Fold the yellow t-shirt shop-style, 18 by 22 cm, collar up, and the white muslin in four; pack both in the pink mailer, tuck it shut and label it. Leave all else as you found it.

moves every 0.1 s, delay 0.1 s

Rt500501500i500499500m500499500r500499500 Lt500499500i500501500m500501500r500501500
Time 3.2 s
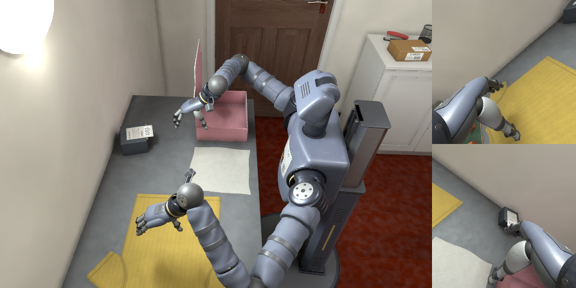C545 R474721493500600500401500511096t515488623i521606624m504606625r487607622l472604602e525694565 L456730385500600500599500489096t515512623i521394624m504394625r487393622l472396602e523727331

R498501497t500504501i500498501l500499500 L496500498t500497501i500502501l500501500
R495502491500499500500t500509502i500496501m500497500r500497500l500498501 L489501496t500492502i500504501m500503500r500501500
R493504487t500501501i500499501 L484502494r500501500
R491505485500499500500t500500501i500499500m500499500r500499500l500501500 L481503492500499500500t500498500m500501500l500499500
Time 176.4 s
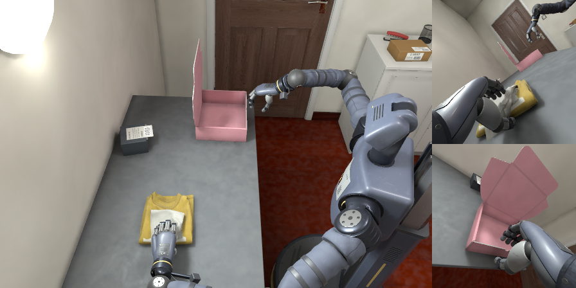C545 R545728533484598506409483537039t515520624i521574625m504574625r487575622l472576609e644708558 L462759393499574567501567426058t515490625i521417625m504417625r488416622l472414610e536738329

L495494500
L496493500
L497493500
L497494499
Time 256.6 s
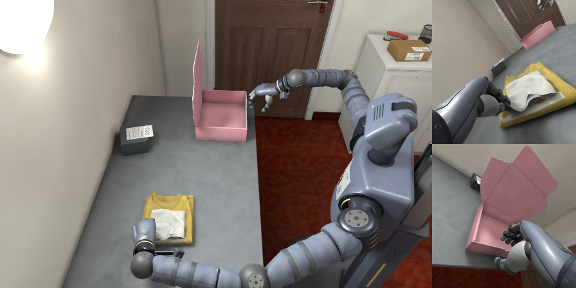C545 R545728533484598506409483537039t515520624i521574625m504574625r487575622l472576609e644708558 L444756395492590543516544411000t513456625i522450626m504452626r488453621l472451609e526727341

L496500500498496500500e500496496
L497500500498497500500
L498499500
hold
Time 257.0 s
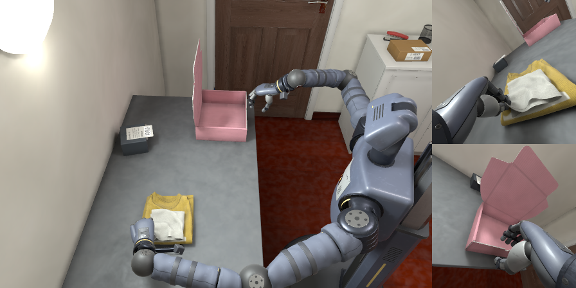C545 R545728533484599506409483537039t515520624i521574625m504574625r487575622l472576609e644708558 L443756395490591540520541411000t513455625i522450626m504452626r488453621l472451609e526726339

hold
L501501501494502498500
L502501502487504497500t503482493i497512495
L502501503484505497500t503488495i498508496m500503497r500498500l500498500
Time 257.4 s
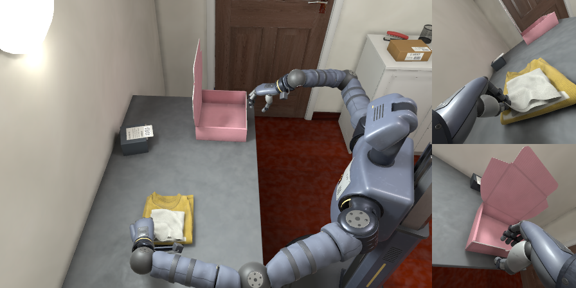C545 R545727533484598506409483537039t515520624i521574625m504574625r487575622l472576609e644708558 L443756395493594534519535408000t513455625i522450626m504452626r488453621l472451609e525725341

L501502502484506497500t502497498i499503498m500499498r500496500l500496500
L501501501484507498500t503510500i500492500m500493498r500489500l501491500
L500500500484507499500t503505500i499497500m500496499r500494500l500495500
L500500499485506499500t503514500i499489499m500490500r500491500l500492500
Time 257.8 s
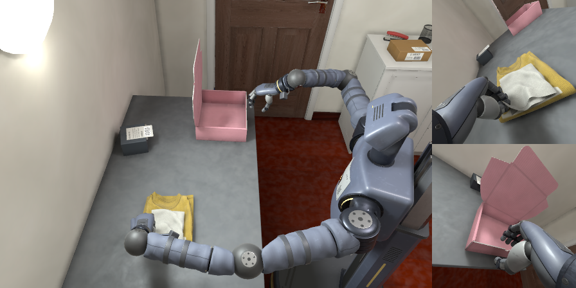C545 R545728533484598506409483537039t515520624i521574625m504574625r487575622l472576609e644708558 L444757395498599511511511401000t514459624i521445625m504447625r488446621l473445609e521718351

L500500500488505499500t501505500i500496500m500495501r500496500l500495500
L500500499493504499500t500509500i500491500m501491500r500491500l500491500
L500499497498504500500t499504500i500496500m501495500r500495500
L500499496t499507500i500493500m500492500r500492500l500492500
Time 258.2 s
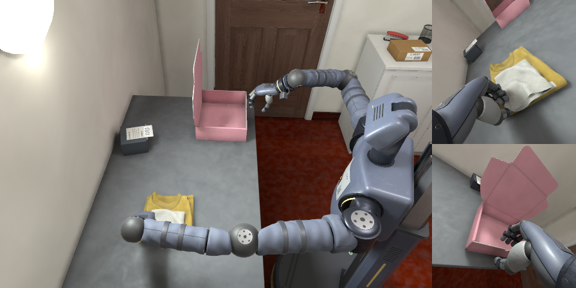C545 R545728533484598506409483537039t515520624i521574625m504574625r487575622l472576609e644708558 L444757394500600497504497400016t515468624i521438625m504438625r488438621l472436609e518712363

L500500496500501500500t500503500i500497500m500496500r500496500l500496500
L500500496t500507500i500494500m500494500r500493500l500493500
L500500497t500504500i500497500m500497500r500496500l500496500
L500500497t500507500i500494500m500494500r500494500l500494500
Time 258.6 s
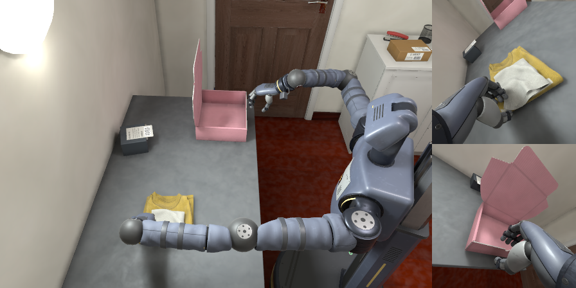C545 R545728533484598506409483537039t515520624i521574625m504574625r487575622l472576609e644708558 L444757392500600497502497400028t515475624i521432625m504431625r488431621l472429609e518710367

L500500497t500504500m500496500
L500499497t500506500i500494500m500494500r500495500l500494500
L500499497l500496500e500501494
L500498497503500500500t500504500i500496500m500496500r500496500l500496500e500502492
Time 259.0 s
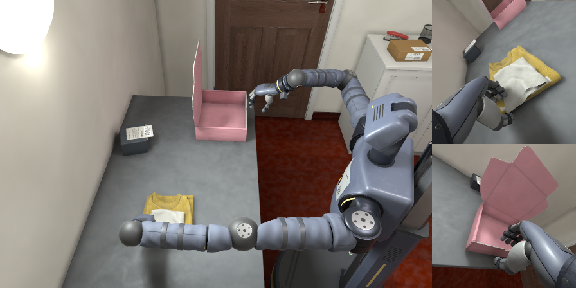C545 R545728533484599506409483537039t515520624i521574625m504574625r487575622l472576609e644708558 L444757391500600497502497400041t515481624i521425625m504425625r488425621l472422609e518710367

L500497496506500500500t500504500i500496500m500497500r500496500l500497500
L501496495510500500500m500497500l500497500e501504488
L501495496511500500500e501505487
L501497497508500500500e501503493
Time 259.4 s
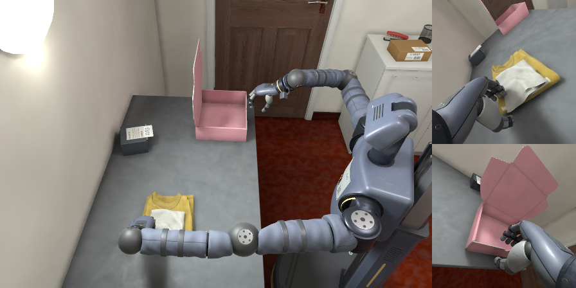C545 R545728533484599506409483537039t515520624i521574625m504574625r487575622l472576609e644708558 L444756389499600508502508400049t515485624i521421625m504421625r488421621l472419609e518711363

hold
hold
L500500500
hold
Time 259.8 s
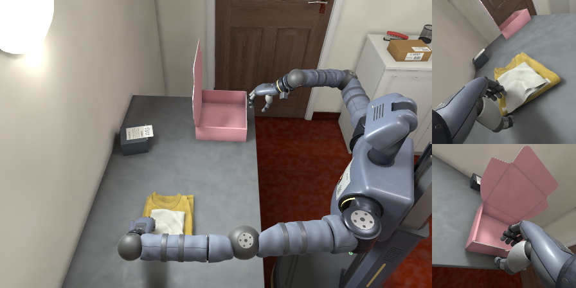C545 R545728533484598506409483537039t515520624i521574625m504574625r487575622l472576609e644708558 L444755389499599513502513401050t515485624i521421625m504420625r488420621l472418609e519711361

hold
L503498500504500500500t500502500i500499500m500499500r500499500l500499500
L507497499508500500500t500503500i500497500m500498500r500497500l500497500
L509498497510500500500m500498500
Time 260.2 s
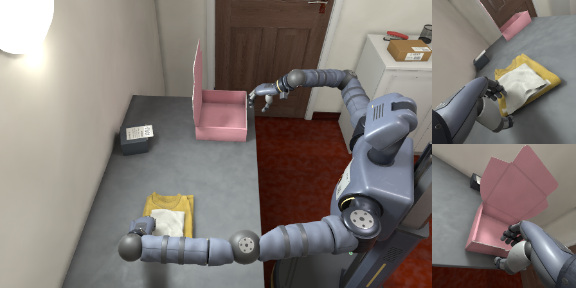C545 R545728533484599506409483537039t515520624i521574625m504574625r487575622l472576609e644708558 L445755389499599516502516401051t514486624i521420625m504420625r487420621l472417609e519713359

L510499498511500500500t501503500i500497500m500497500r500497500l500497500
L510499500511500500500r500498500
L510500500511500500500t500503500i500497500m500496500r500497500l500497500
L510502500511500500500
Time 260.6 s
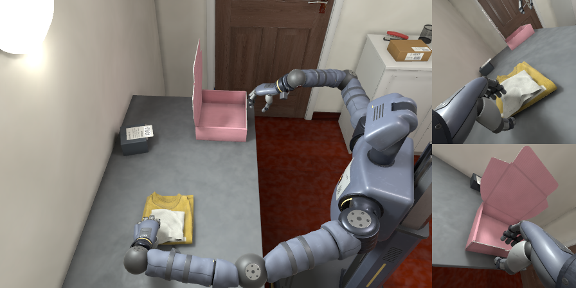C545 R545728533484599506409483537039t515520624i521574625m504574625r487575622l472576609e644708558 L449754390499595532502532405057t515489624i521417625m504417625r487417621l472414609e523720345

L510505499511500500500t500503500i500497500m500497500r500497500l501498500
L509508500510500500500t500503500m500498500
L508510502509500500500t500504500i500497500m500497500r500497500l500498499
L507510502508500500500
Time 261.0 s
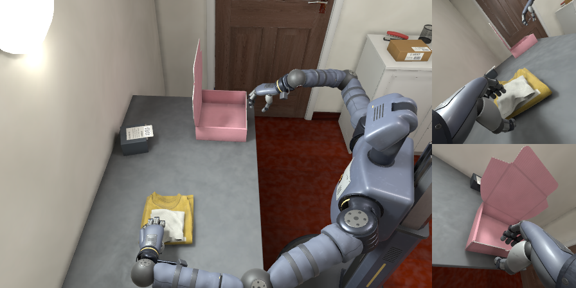C545 R545728533484599506409483537039t515520624i521574625m504574625r487575622l472576609e644708558 L453756390499589546502546411064t515493624i521414625m504413625r487413621l473411609e527727337

L506510501507500500500
L504506501504500500500
L501502500
L500500500
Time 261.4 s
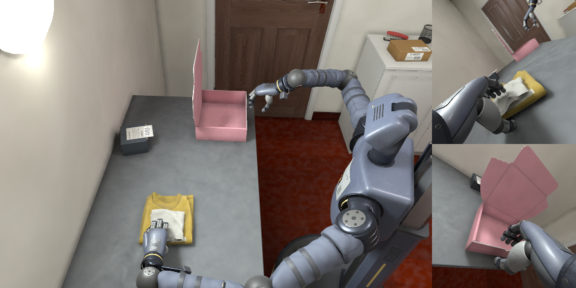C545 R545728533484599506409483537039t515520624i521574625m504574625r487575622l472576609e644708558 L455759391498585553502553415068t515495624i521412625m504412625r487412621l473413610e530732335

hold
Lt500499500i500501500m500501500l499497499
L496500500503500500500
L491500501507500500500t500498500r500501500l500498499
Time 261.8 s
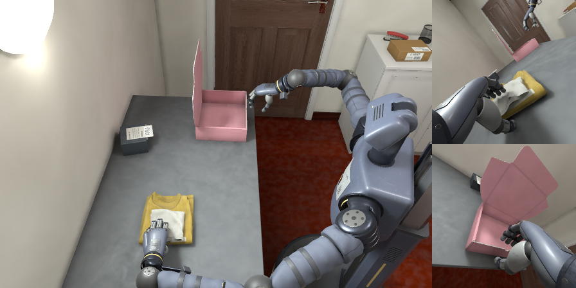C545 R545728533484598506409483537039t515520624i521574625m504574625r487575622l472576609e644708558 L455759391498584554502554416067t515495624i521412625m504412625r487412621l473413610e530732335

L491501503508500500500i500501500m500501500l499496499
L493501504507500500500t500498500i500501500l500498499
L496500503505500500500m500501500r500501500l499496499
L499500504504500500500l500501500
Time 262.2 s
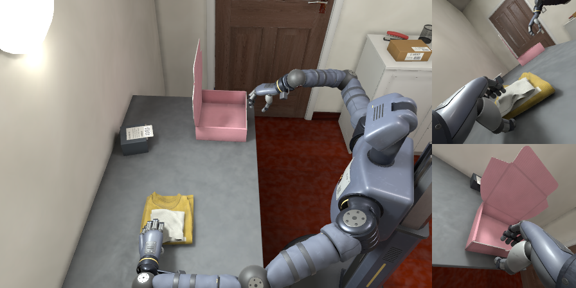C545 R545728533484598506409483537039t515520624i521574625m504574625r487575622l472576609e644708558 L451759392498578563502563422064t515492624i521414625m504413625r487412621l473411609e527733342

L503500505503500500500t500501500l500501500
L507500505502500500500l500501500
L508500504
L508500504
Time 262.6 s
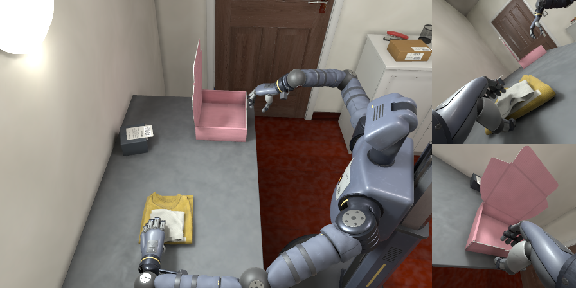C545 R545728533484599506409483537039t515520624i521574625m504574625r487575622l472576609e644708558 L453759394498576566502566424064t515492624i521414625m504413625r487413621l473411609e528735341

L508499504
L508499503t500502500i500499500r500499500l500499500
L508499503
L507499502m500499500e505499489
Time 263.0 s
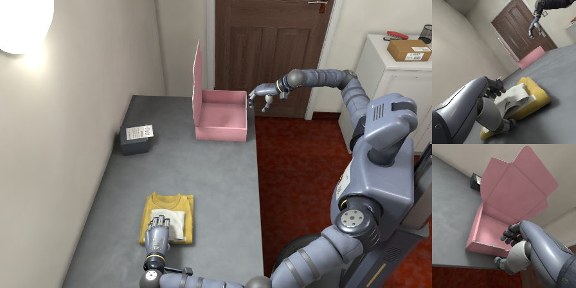C545 R545728533484599506409483537039t515520624i521574625m504574625r487575622l472576609e644708558 L456759396498576565502566424065t515493624i521413625m504413625r487413621l472410609e531737336

L507499502e505500490
L507499501e505502492
L505500501
hold
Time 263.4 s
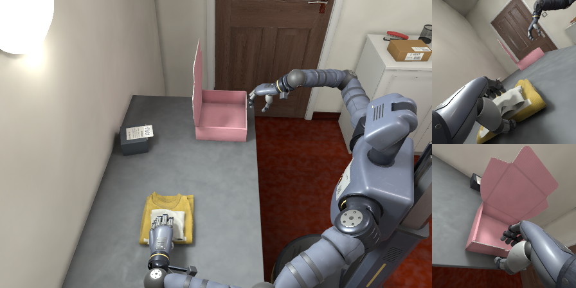C545 R545727533484598506409483537039t515520624i521574625m504574625r487575622l472576609e644708558 L459759397498575566502566425066t515494624i521413625m504413625r487412621l472410609e533738332

hold
hold
L500499502
L500498504
L500497503
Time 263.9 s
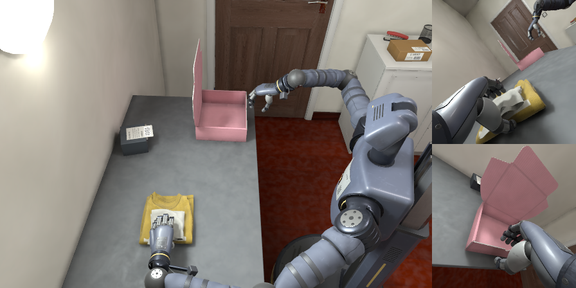C545 R545728533484598506409483537039t515520624i521574625m504574625r487575622l472576609e644708558 L460758398498575566502566425066t515494624i521413625m504413625r487412621l472410609e533738332

L500496502501500500500
L500494501
L500493501502500500500
L500492501
